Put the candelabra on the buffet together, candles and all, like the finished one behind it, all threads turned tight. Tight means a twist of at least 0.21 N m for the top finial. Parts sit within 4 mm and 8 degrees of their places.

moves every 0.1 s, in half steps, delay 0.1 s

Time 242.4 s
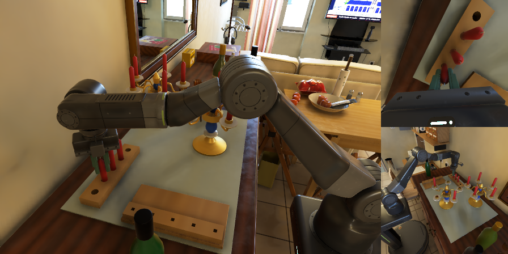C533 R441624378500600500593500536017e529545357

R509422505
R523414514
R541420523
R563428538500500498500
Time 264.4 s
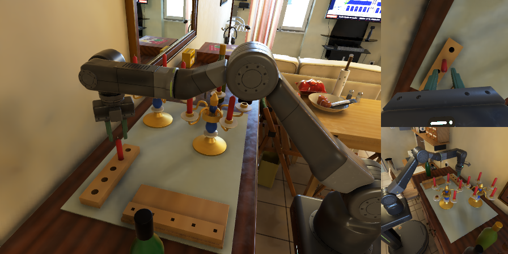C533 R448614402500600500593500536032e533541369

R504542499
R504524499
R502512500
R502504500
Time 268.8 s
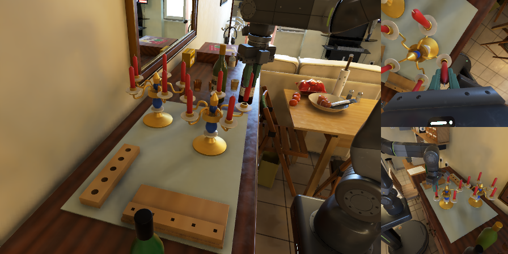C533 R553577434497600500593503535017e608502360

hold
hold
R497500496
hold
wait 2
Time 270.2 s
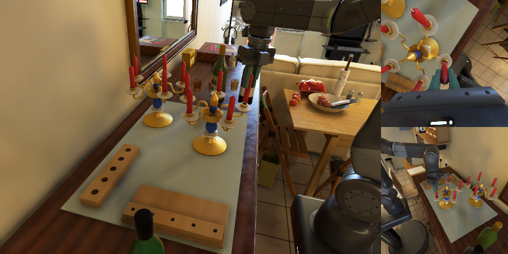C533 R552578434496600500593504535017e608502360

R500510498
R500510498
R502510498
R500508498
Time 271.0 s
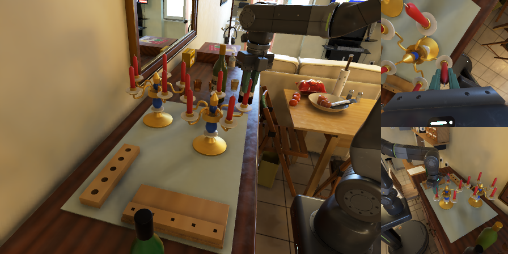C533 R552583434496600500593504535017e607502361

R500510498
R500508498
R500506498
R500504498
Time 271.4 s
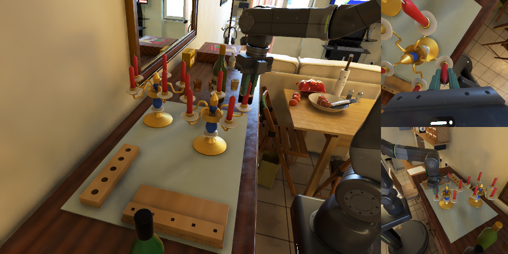C533 R552585434496600500593504535017e606502362

hold
hold
R502500498500500500512
hold
hold
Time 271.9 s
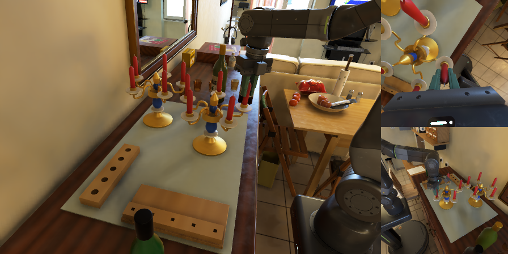C533 R552586434496600500593504535017e606502362

hold
R500496500
R500486498
R503470495500500500531
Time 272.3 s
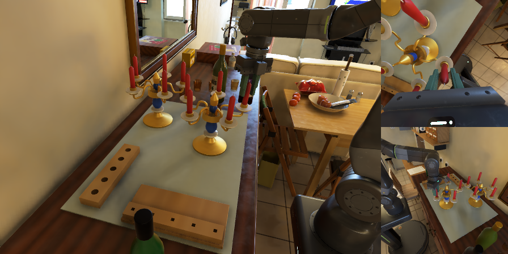C533 R552585434496600500593504535029e606502362

R512444486
R518424477
R523412470
R523412470
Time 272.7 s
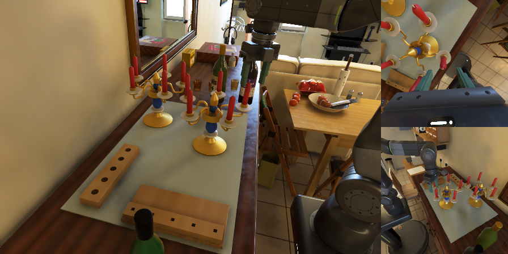C533 R555572431496600500593504535060e610502358

R520428474
R513450481500500500500
R507472491
R503486495
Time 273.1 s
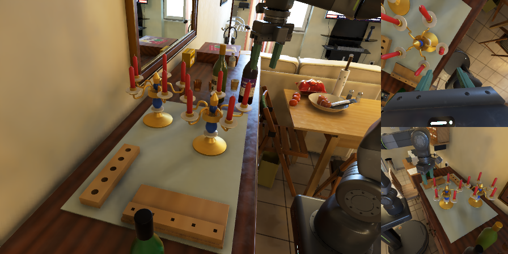C533 R558558426496600500593504536060e616501352

R502496498
hold
hold
hold
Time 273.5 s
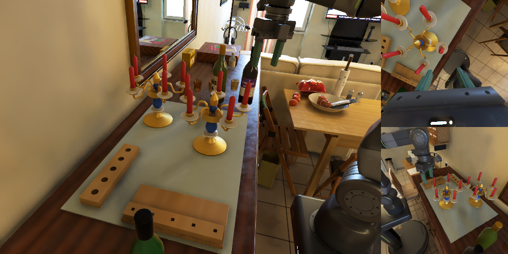C533 R559557426496600500593504535060e617501352

hold
hold
hold
hold
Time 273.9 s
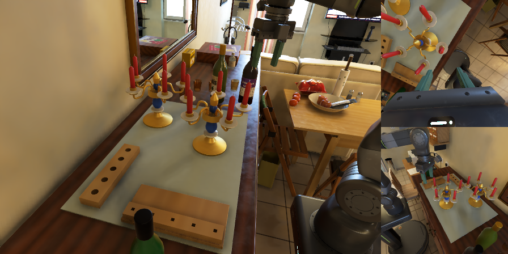C533 R559557426496600500593504535060e617501352

hold
hold
hold
hold
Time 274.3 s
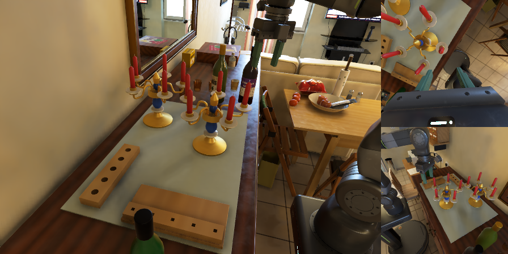C533 R559557426496600500593504535060e617501352

done
